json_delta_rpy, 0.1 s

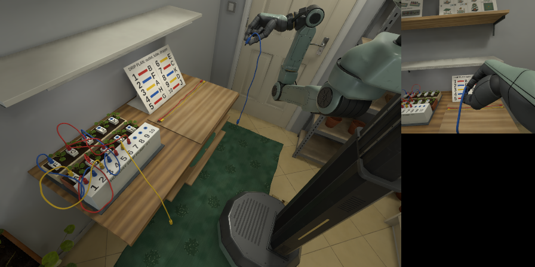R 472 -238 1303, 42 58 -69, 91 -32 28, 1, tips 20 41 148, 22 69 150, 8 54 76, -13 51 68. Base. Camera 270 674 1613, 27 -64 -72, -88 -46 9

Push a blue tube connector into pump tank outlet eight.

{"arm": {"position": {"x": 8.5, "y": 19.0, "z": 0.7}, "rotation": {"roll": 0.4, "pitch": -0.4, "yaw": 0.2}, "grip": 0.00}}
